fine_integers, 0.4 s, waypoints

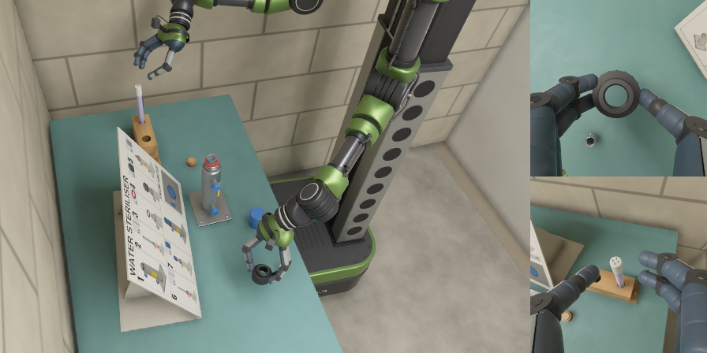R 612 -121 264, 70 33 -63, 42 -91 0, 40, tips 0 -29 145, 12 28 146, -12 28 146. L 410 465 94, 30 43 -85, 80 -60 -2, 39, tips 0 27 144, 12 -29 146, -12 -29 146. Camera 675 982 1174, -25 -58 -78, -96 25 12
61219,-12073,26422,-26205,-5744,-12393,4034,0,-2928,14530,1152,2814,14626,-1151,2819,14636,41037,46527,9352,-25022,-12495,-6954,3883,0,2710,14425,1152,-2877,14649,-1151,-2889,14643

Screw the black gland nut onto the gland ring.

61223,-12056,26423,-26216,-5738,-12364,4022,0,-2947,14530,1152,2864,14628,-1152,2782,14629,45605,34391,18887,-24653,-12354,-7434,2435,0,771,13765,1151,-1125,14155,-1152,-1137,14147
